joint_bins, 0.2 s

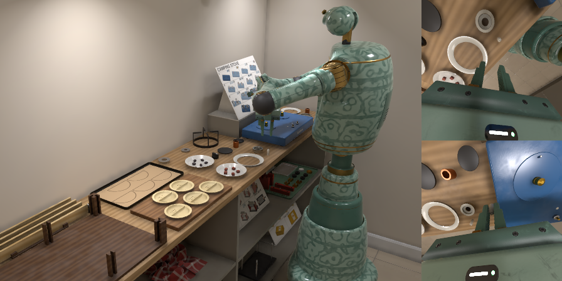R joints 58 6 -67 92 102 -133 129, 412 17 977, 2 1 -100, -12 -99 -1, 11. L joints 74 50 -89 131 104 -106 44, 327 183 990, 0 0 -100, -94 -33 0, 28. Torso joints 416. Base. Camera -263 2016 1706, 40 -84 -37, -90 -43 0

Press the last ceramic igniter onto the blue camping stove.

126 159 137 154 143 120 126 0 126 112 125 121 124 127 194 65 127 128 128 128
